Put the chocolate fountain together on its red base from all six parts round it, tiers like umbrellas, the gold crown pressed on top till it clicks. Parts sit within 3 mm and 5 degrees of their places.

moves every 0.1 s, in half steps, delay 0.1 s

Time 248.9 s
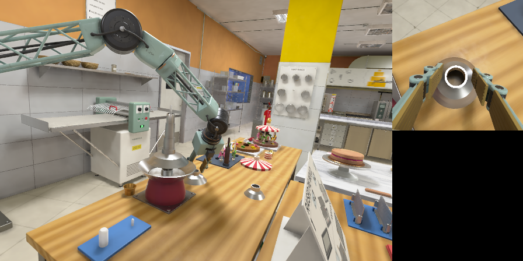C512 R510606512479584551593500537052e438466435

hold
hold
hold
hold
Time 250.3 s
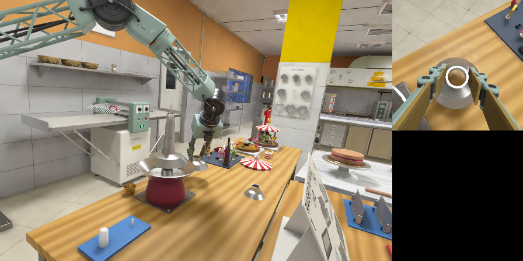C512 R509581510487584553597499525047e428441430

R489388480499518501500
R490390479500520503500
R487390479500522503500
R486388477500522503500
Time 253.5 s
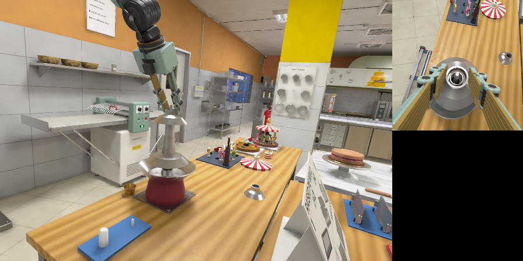C512 R479526464525584549589500453047e371379400

R500538500
R497530500
R499530499500500500500
R500538500
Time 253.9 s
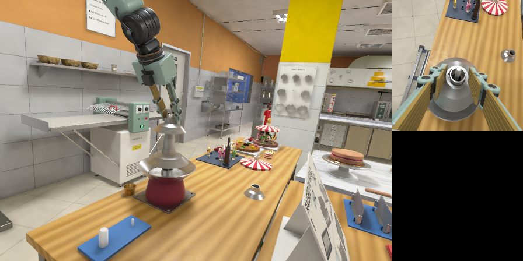C512 R479534464526584548588500453047e375382401

R500546500
R500546500
R499540499
R499528499
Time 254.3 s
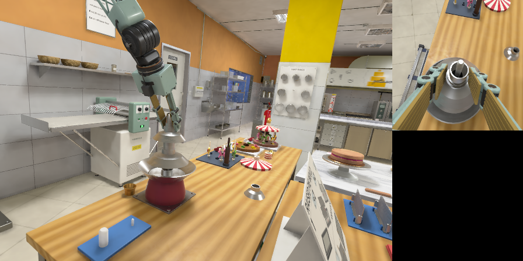C512 R479543464525583549588501453047e381385402

R500520500
hold
R500504500
hold
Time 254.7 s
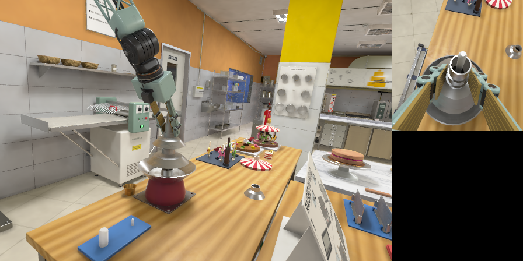C512 R479547464526584549588501453047e383386403

hold
R500502500500500500528
hold
hold
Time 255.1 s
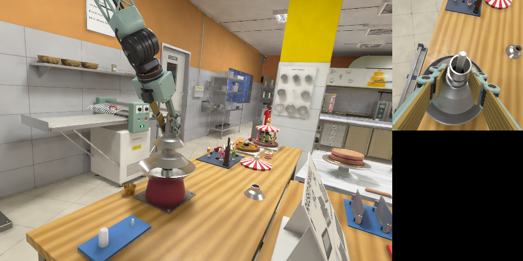C512 R479547463526583549588501453052e383386403

hold
hold
hold
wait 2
R490488484
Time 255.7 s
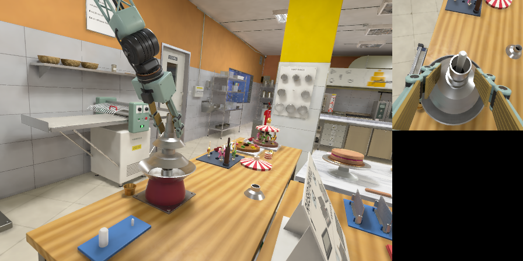C512 R479547463526583549588500453075e383386403

R483476466
R482468436
R495472418500500500497
R522490408501502501500
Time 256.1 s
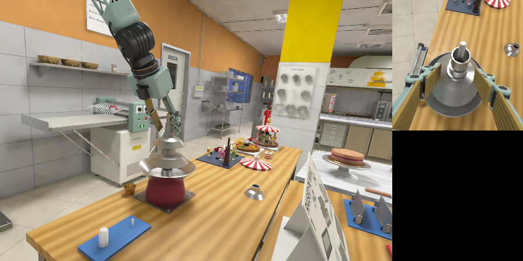C512 R476542455526583549588500453076e378382396

R549506413501502501495
R578526434500502500500
R594536458500504500500
R601542488500506497500
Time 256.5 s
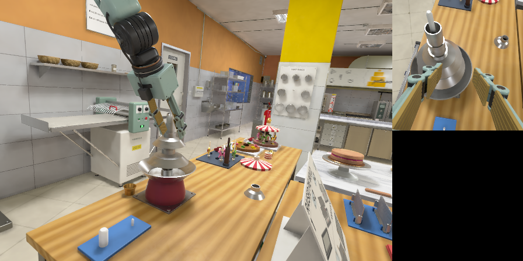C512 R488544439526583550588501452070e388388389

R605546506500506497500
R603546522501506496500
R600544531501508496500
R597544536501508493500
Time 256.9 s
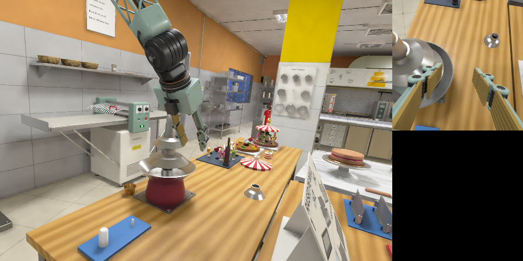C512 R508554440527583550586502449071e404401391

R596544543501510493500
R594548545501510493500
R592550547503510494500
R589550550504508493500
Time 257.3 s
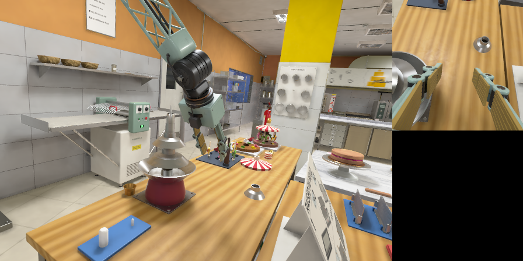C512 R527563448530582548584502445071e418415397

R590552552503510492500
R589552553503510492500
R587552554503510494500
R589554553503508494500
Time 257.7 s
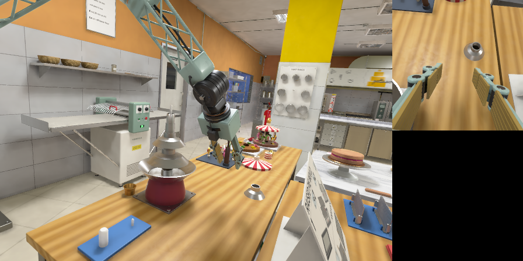C512 R545574459533581548581502441070e429432404

R589552553503508492500
R586554553503510492500
R583554550504510493500
R575550544503508494500
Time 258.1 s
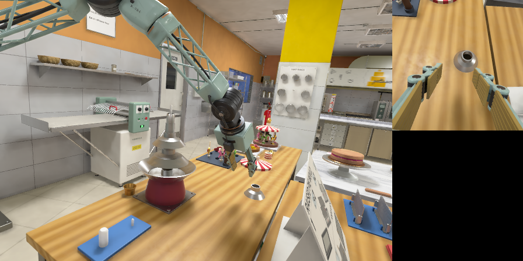C512 R562586469536581547578501437071e439451410

R563544536501506493500
R545534529503506492500
R532526521
R518514513
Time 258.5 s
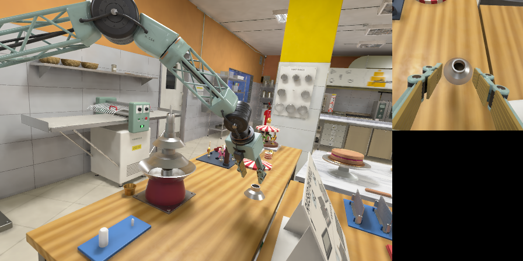C512 R574595475539580546576501434071e444464414

hold
hold
hold
R507514507
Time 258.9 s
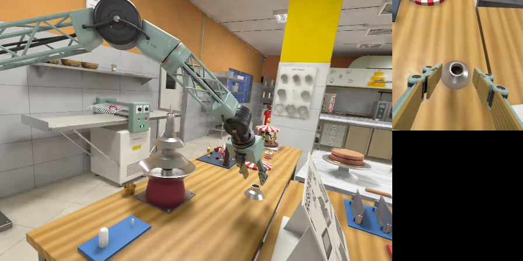C512 R575595476541579546575500434071e444465414

R514526514
R520540523
R521538524
R518534521
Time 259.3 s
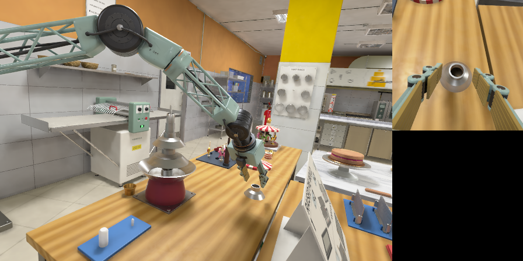C512 R578601479540579546575500434071e447474417

R517528517
R511522511
R508514509
hold
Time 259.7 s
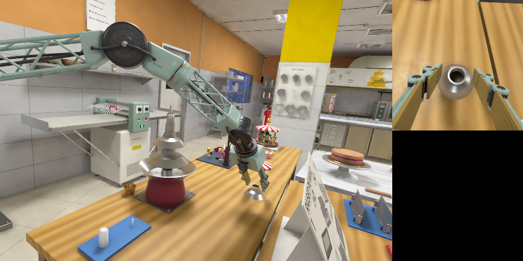C512 R581607482540579546575500434071e448480419

R503502503
hold
R500500500500500500460
R500500500500500500460
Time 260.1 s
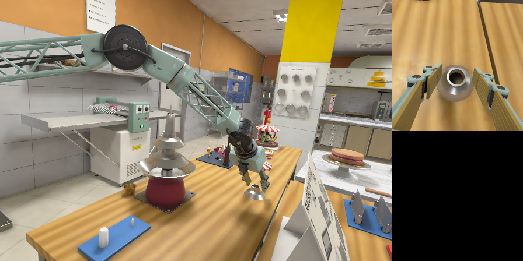C512 R582607483541579546575500434070e448480419

R500500500500500500460
hold
hold
hold
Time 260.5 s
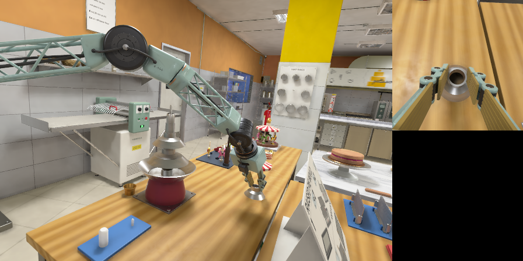C512 R581607483541579546575500434041e448481419

hold
hold
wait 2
R497484500
R496464499
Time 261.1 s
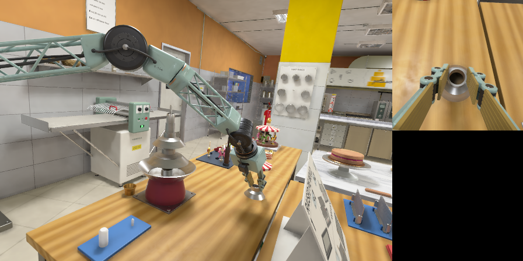C512 R581607483541579546575500434040e448480419

R487436498
R476420496
R460408494
R451402493
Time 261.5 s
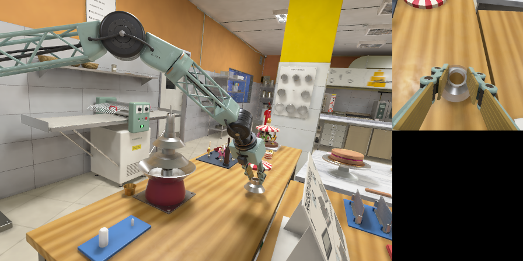C512 R578594482542578546575499434040e443464418

R442402492
R435404491
R434408490
R431410490499496504500
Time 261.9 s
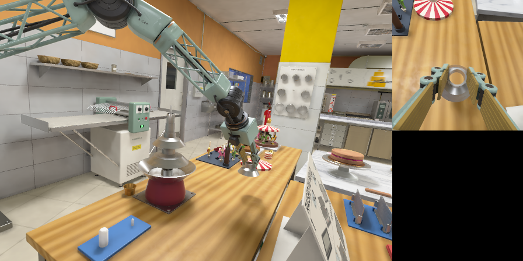C512 R566574480543578546574499433040e432441416

R431410490
R428410490
R428412490
R428412490
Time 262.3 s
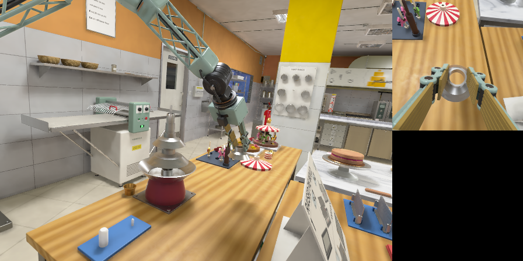C512 R552556477542578546575499434040e419421413

R428412490
R429410488499496504500
R431410490
R431412490
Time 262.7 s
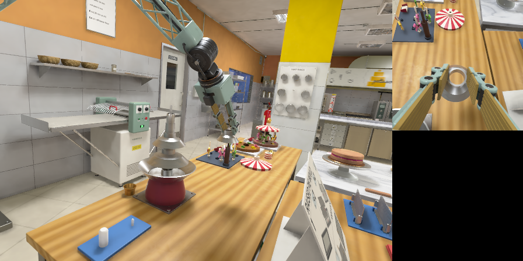C512 R537537475542578546576499434040e404404409

R429412488
R428412487
R425414487
R422418487
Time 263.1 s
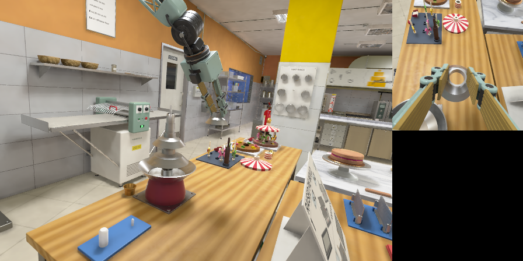C512 R522519472541578547576499435040e387390405

R418428485500496503500
R411438484
R403452481
R396470479
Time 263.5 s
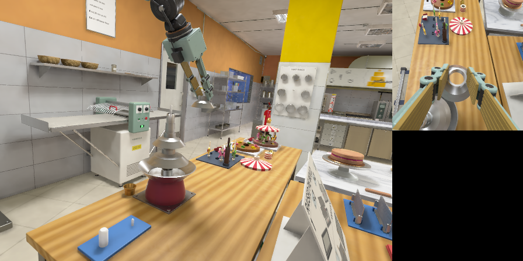C512 R505505469541578547576499435040e369378401

R396496479
R403520481
R424544485
R448558490
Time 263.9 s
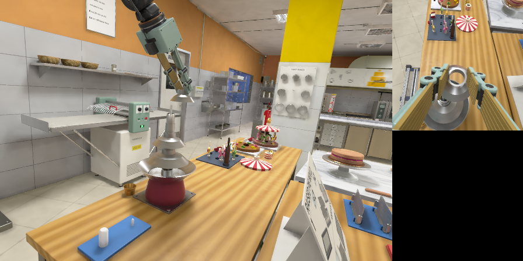C512 R484505464542578547576499435040e355372397

R472564494
R487556498499498504500
R494542500
R500528500
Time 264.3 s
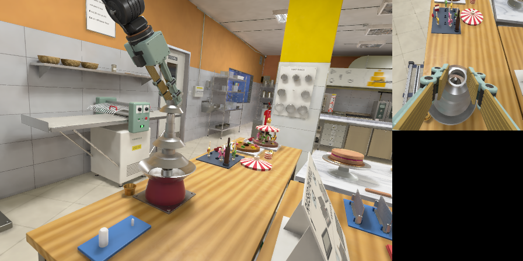C512 R479517463540579547577500436040e360373399

R499514499
hold
hold
hold
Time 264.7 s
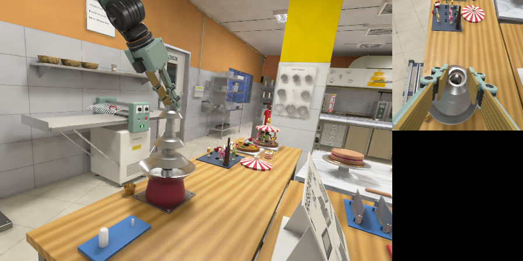C512 R479520463539579547577500436040e361374399

R500510500
R501520501
R501528501
R500528500
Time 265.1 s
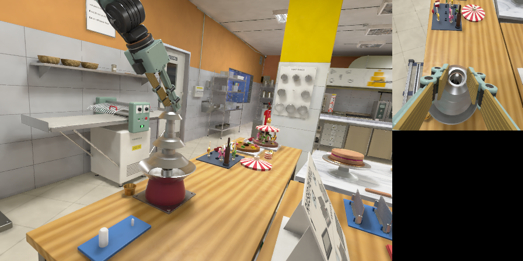C512 R479522463539579547577500436040e363375400

R499532499
R500538500
R500534500
R500524500
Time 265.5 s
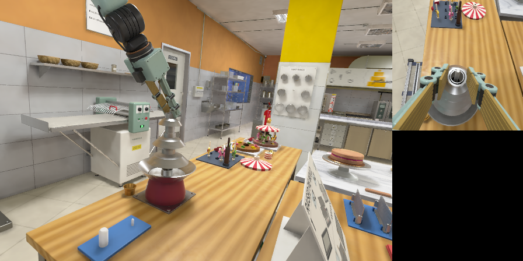C512 R479530463539579547577500436040e368377401

R499512499
hold
hold
hold
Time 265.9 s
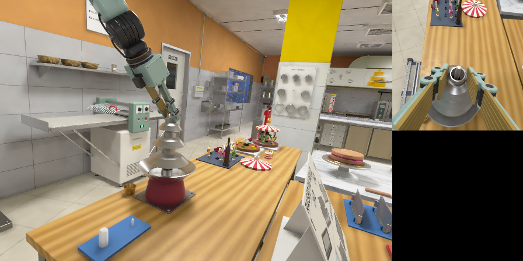C512 R479532463539579547577500436040e369378401

R500500500500500500528
hold
hold
hold
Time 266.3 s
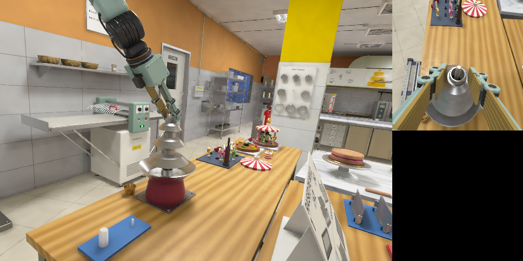C512 R479532463539579547577500436062e369378401

hold
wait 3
R490486490
R478472477
R454462459
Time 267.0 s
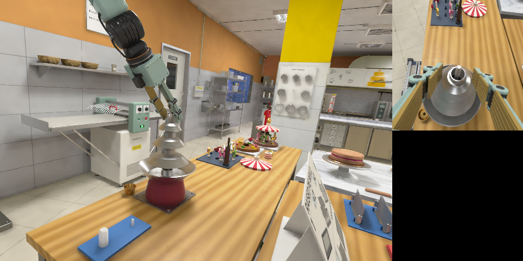C512 R478531462539579547577500436069e366376400

R435472449499500501505
R418498448
R410526454499500504510
R411554464497500506500
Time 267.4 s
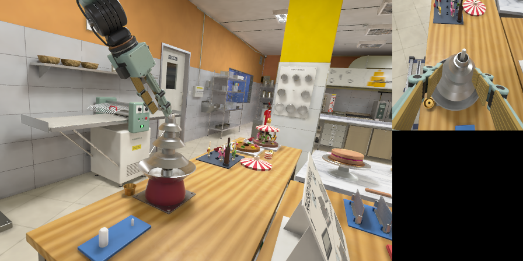C512 R464527452540579547577499436079e354371394

R417570472496498504500
R424584482494496506500
R434594490
R441598497496496507500
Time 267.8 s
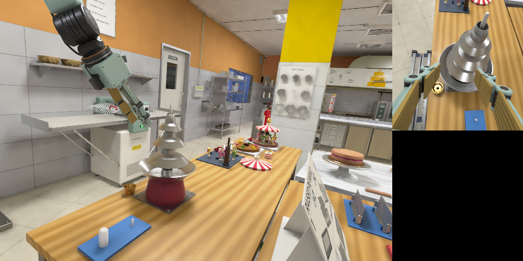C512 R448541446539580546577499436078e358372395

R442600501496496507503
R448600504496496504500
R452602505496496504500
R462606510496494504500
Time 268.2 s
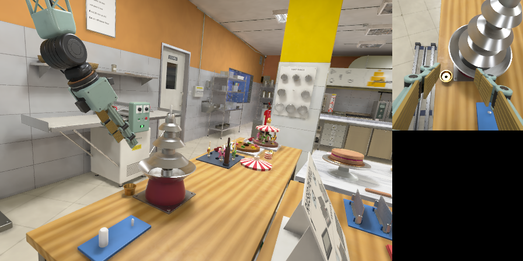C512 R436561446536582545578499438081e374381401

R472606517496494504500
R487604524496494504500
R504598530497494503500
R517584531497494503500
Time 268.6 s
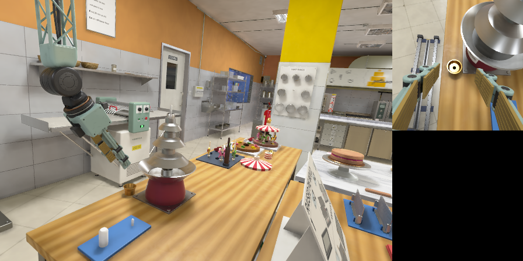C512 R432583450532584544581499441082e395397411

R521570530
R517548526499498501500
R513532518500498500500
R506516509
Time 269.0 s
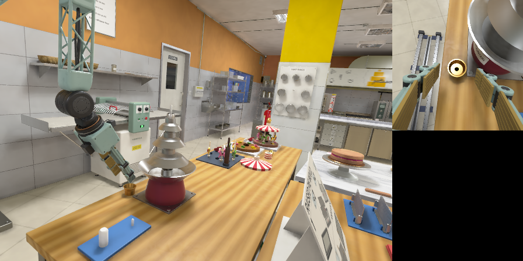C512 R435597456530585544583500444081e405407418

hold
hold
hold
R506514506
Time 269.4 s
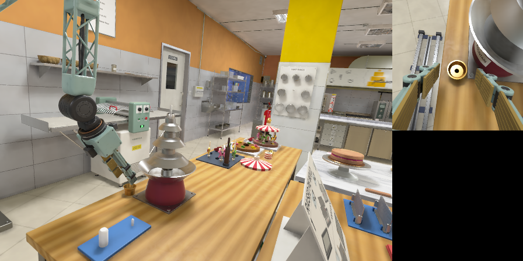C512 R436598457530584544583500444081e406408418

R511528514
R514540520
R513540521
R511536520
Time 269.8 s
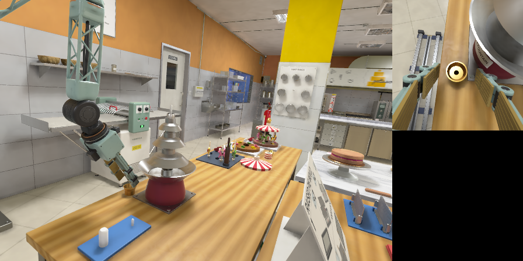C512 R438604460530585544583500444082e411415422

R513530518
R508522511
R507516507
hold
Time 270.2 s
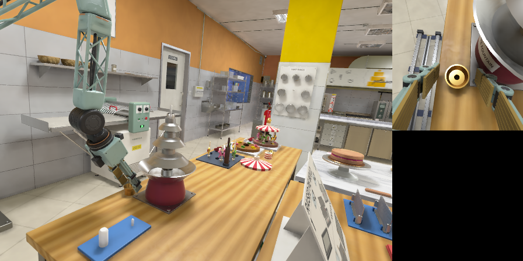C512 R440610463530585544583500444082e414420426

hold
hold
R500502500500500500460
R500502500500500500460
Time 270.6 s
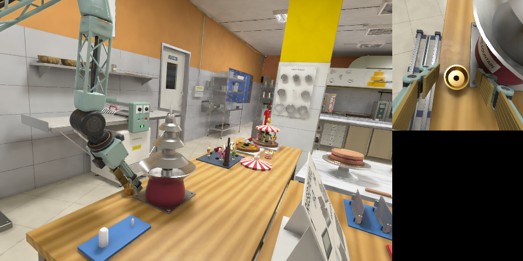C512 R440610463530584544583500444081e415421426

R500500500500500500460
R500500500500500500461
R500500500
hold
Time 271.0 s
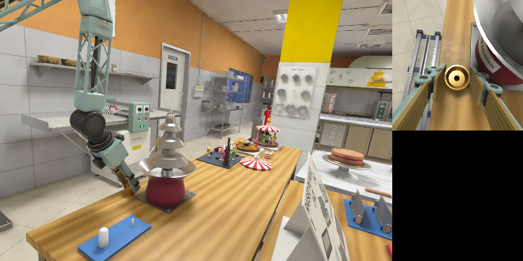C512 R440610463530584544583500444053e415421426

hold
hold
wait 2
R496484499
R487464496
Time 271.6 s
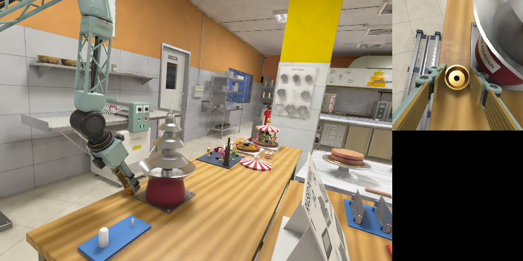C512 R440610463530584544583500444052e414420426

R476438490500502500500
R466422486
R459406484499502501500
R462396484
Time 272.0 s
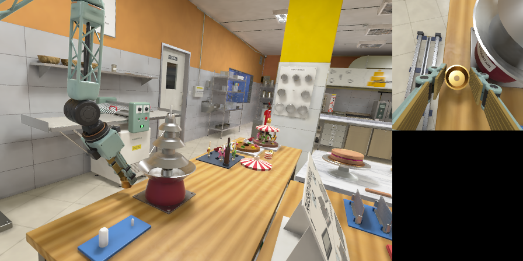C512 R435597461531584544582499443052e401405421

R473392487500502503500
R487390490
R506390494
R520388500
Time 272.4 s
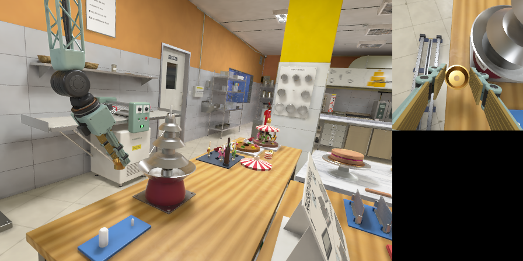C512 R430574458531585543581500441052e378385412

R528398503500500500500
R531408503
R531418503
R530422504
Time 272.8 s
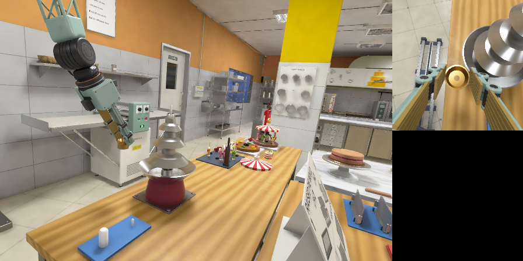C512 R436554459531585543581500441052e360375404

R527424504
R527426504
R527424502
R528422503
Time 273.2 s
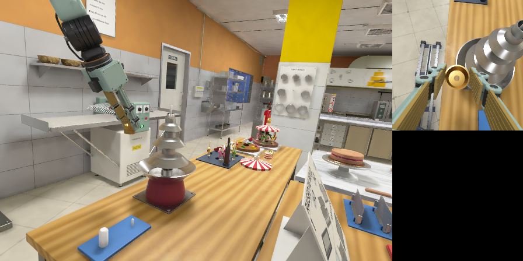C512 R441538460531585543581500442052e349370399

R530420504
R537410506501500499500
R547404505
R558404505
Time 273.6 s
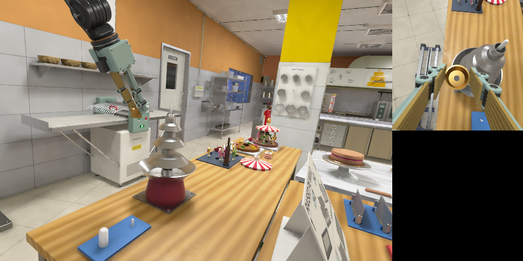C512 R448521460531585543581500442052e341366396

R572414508501498499500
R588436509
R597462511501498499500
R595494513503498497500
